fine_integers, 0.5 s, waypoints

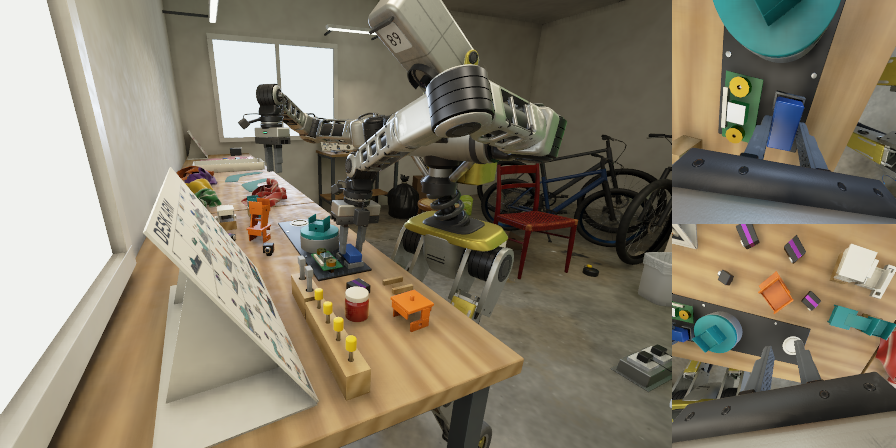R 332 -390 213, 0 1 -100, 17 -98 -1, 29. L 307 -64 44, 7 -8 -99, -95 30 -9, 34. Base. Camera 796 471 352, -60 -73 -32, -77 64 -1
33150,-38981,21274,-31245,-2723,-35,2938,30678,-6404,4374,-18464,25236,-1698,3432,0,0,0

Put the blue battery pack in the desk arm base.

33160,-38992,21262,-31244,-2723,-32,2938,30940,-6695,3401,-18477,25370,-89,2431,0,0,-3
